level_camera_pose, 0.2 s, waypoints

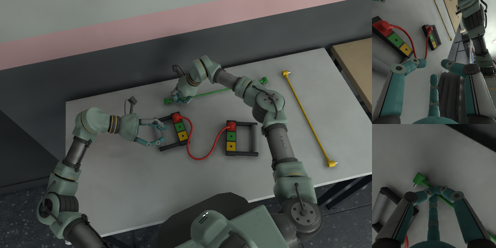R -105 1023 722, -48 87 6, 85 45 27, 0, tips 0 -5 147, 8 4 148, -9 3 148. L -145 874 479, 88 48 7, 47 -88 9, 35, tips 0 25 146, 22 -13 146, -22 -12 147. Base. Camera 1044, -6 86 50, 100 7 0
R474756431452587506585545527000t500500500i500500500m500500500 L464718370588548507547412509035t500500500i500500500m500500500 B500500500

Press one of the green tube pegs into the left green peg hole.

R475747427451587501582545535000t500506497i489495494m510497495 L465719370588548507547412509035m501500499
